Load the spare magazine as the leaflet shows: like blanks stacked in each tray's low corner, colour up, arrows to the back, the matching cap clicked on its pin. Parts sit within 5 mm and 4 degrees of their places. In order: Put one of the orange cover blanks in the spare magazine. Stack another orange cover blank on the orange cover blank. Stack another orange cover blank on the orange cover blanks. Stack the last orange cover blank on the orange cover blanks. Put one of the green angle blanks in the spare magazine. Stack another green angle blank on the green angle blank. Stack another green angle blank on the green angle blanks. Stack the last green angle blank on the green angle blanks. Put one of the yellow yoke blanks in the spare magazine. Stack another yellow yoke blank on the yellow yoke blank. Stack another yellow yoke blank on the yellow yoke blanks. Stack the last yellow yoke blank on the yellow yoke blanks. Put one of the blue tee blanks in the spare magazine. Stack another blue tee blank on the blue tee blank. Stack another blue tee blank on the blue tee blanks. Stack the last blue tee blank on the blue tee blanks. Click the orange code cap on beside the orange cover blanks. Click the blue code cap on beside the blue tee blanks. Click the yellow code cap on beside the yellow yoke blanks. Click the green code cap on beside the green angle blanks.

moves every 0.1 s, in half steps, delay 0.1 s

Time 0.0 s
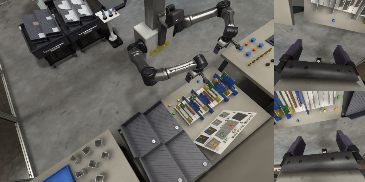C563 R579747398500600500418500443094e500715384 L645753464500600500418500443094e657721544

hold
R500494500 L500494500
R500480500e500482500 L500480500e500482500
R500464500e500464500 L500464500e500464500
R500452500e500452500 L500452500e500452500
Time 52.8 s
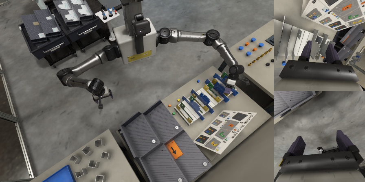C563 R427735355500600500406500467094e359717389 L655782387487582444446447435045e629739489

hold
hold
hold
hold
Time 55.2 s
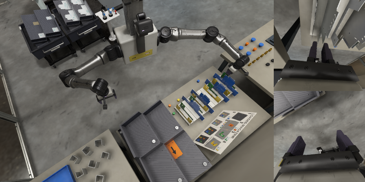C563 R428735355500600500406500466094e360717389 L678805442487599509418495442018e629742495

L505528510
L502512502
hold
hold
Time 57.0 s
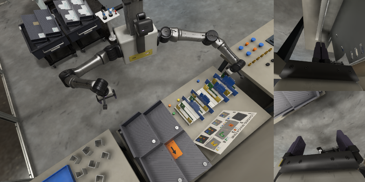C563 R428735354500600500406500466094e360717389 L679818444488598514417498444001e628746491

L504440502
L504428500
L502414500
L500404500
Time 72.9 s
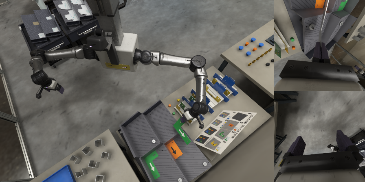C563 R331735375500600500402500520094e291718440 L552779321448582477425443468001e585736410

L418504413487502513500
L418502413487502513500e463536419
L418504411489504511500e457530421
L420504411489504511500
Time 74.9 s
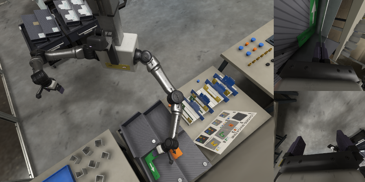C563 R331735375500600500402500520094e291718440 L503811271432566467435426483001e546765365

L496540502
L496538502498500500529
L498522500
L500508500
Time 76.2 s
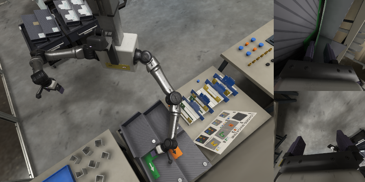C563 R331735375500600500402500520094e291718440 L502819271432566467435425484030e544769365

L557452533502498498500
L562432539504498496500
L564418543507498493500
L562420549509500493500e566442544
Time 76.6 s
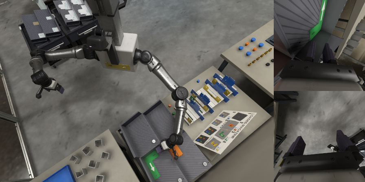C563 R331735375500600500402500520094e291718440 L515806279435568467433428481017e559761374

L566436563511498491500e567442552
L569456576511496489500
L572478588515496487500
L570492594515496487500
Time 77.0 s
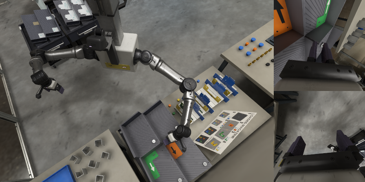C563 R331735374500600500402500520094e290717440 L527796292440575470429434475017e569753383

L569500596517496486500
L569502596517496484500
L571502596517498484500
L571502596515498485500
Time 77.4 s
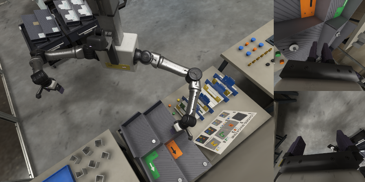C563 R331735375500600500402500520094e290717440 L541796311450583477424445466017e580744399

L571502598515496485500
L569502596517496484500
L571500596517496486500
L569500596517496486500e514454571
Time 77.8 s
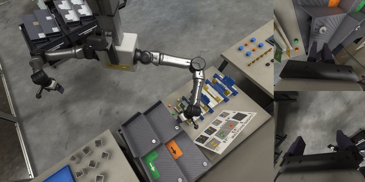C563 R331735375500600500402500520094e290717440 L557796334460591487419459458017e587732418

L571500596517496484500e510458571
L569500596515496485500
L569500596515496485500
L571500596517496484500
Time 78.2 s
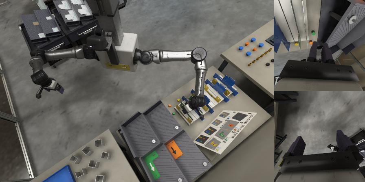C563 R331735375500600500402500520094e290717440 L569796351469595494417470452017e588725429

L571498596517496484500
L571500596515494485500
L569504596515496485500
L566512593515496485500
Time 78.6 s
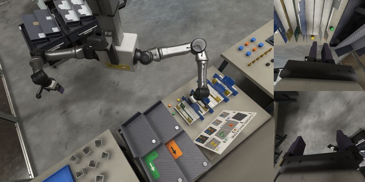C563 R331735375500600500402500520094e290717440 L584796371480598504417485447017e587715441

L557536579513496487500
L546562562511496491500
L527568538508498495500
L512558517
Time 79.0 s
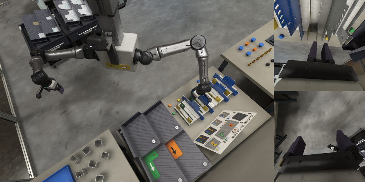C563 R331735375500600500402500520094e291717440 L595805386487598512417496444017e586710446

L502532504500500498500
L500512500
hold
hold
L498516500
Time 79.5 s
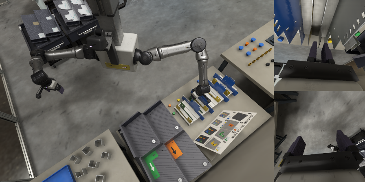C563 R331735375500600500402500520094e291717440 L595810387488599512417497444017e586713443

L498532500502500500500
L496540498
L498536498502502500483
L500524500
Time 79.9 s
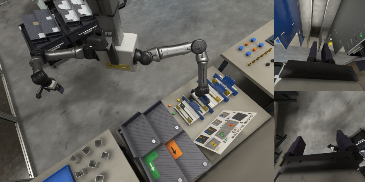C563 R331735375500600500402500520094e291717440 L595816387488598513417497444017e587715440

L500512500500500500500
hold
hold
hold
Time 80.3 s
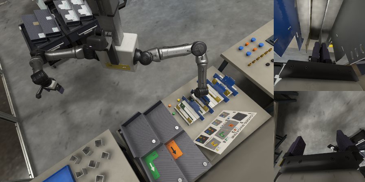C563 R331735375500600500402500520094e291717440 L595819387488598513417498444002e587717439

hold
hold
L500476500
L502452502e496484526
L502430502
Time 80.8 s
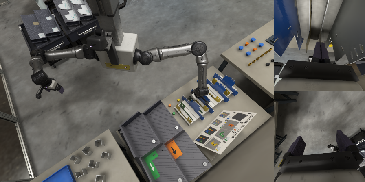C563 R331735375500600500402500520094e291718440 L595818387488598514417498444001e587716439

L502418500
L502402500
L502392498
L500388498
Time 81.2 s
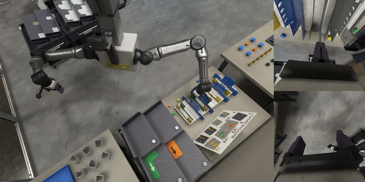C563 R331735375500600500402500520094e291717440 L595798387488598513417498444001e584707449

L498388496
L489394485498500502500
L475402466494502505500
L457432440491502509500e505508490
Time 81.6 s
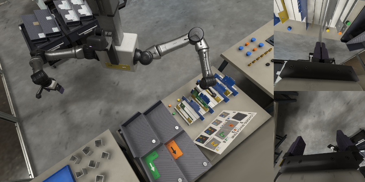C563 R331735375500600500402500520094e291717440 L594776386488598513417497444001e582701454

L441462421489504513500
L432492410487504513500
L430506406487504513500
L430512406485504513500
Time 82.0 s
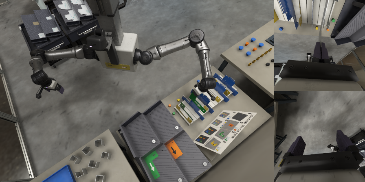C563 R331735375500600500402500520094e290717440 L583769372481598506416487447001e584705448

L430512406485504515500
L432514408485504513500
L432514406487504513500
L430512408485504513500
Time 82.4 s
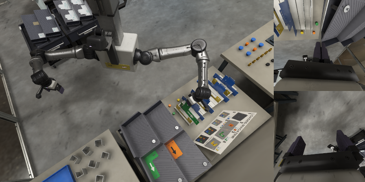C563 R331735375500600500402500520094e291717440 L569771353472596498417474451001e587715434

L430512408485504515500
L430512408485504513500
L432514406487502513500
L432512406485502513500
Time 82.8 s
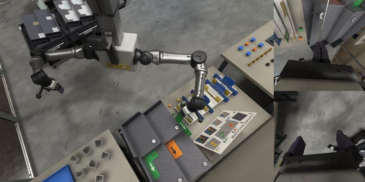C563 R331735375500600500402500520094e291717440 L555774334462592490418462456001e587728419

L430512408485504513500
L430510408485504513500
L430512408485504513500
L432512408485504513500
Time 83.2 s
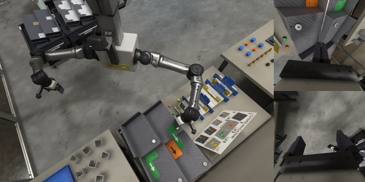C563 R331735375500600500402500520094e291717440 L541777315454587483422451462001e581743402

L432512408485504513500e449544422
L432516408485504513500e445536426
L432520410485504513500e440538429
L432536416485504513500e436542435
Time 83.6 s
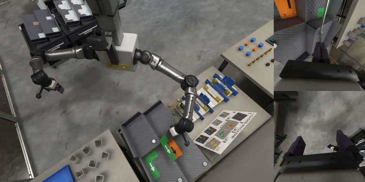C563 R331735375500600500402500520094e291718440 L527779296445580476426440470001e571752386

L435550423485502513500
L440568437487502511500
L447580448489502511500
L454590458489502509500
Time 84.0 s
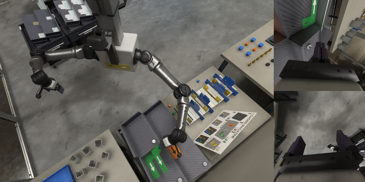C563 R331735375500600500402500520094e291717440 L512791279436571470432430478001e555764372

L459590465491502509500
L468576475493502507500
L478556482492502505500
L491528489
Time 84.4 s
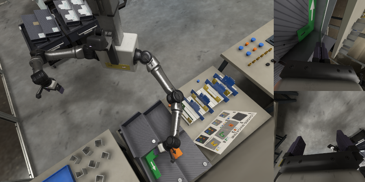C563 R331735375500600500402500520094e291717440 L504806273432566468436425483001e546771368

L498510496
hold
L502500500
hold
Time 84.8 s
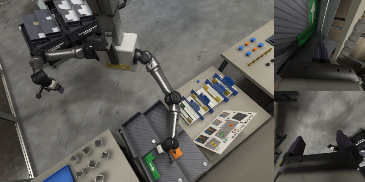C563 R331735375500600500402500520094e291717440 L503810271431565467436425485001e544773367

hold
L500516498
L498532498
L496542500
L494536501498498502529
